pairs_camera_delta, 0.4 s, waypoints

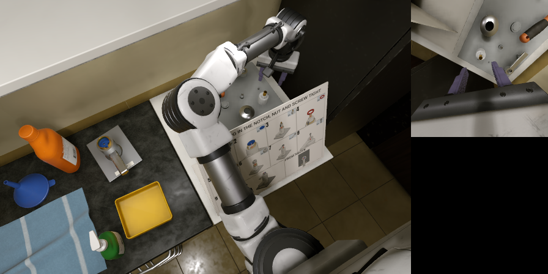R 214 -190 850, 3 40 92, -96 -26 14, 54. Base. Camera 871, -1 -38 -92

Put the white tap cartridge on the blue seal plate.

position x=-2 y=+36 z=+102 rotation rx=+0.3 ry=+3.7 rz=+8.7 | base forward=+0 left=+0 turn_left=+0.0
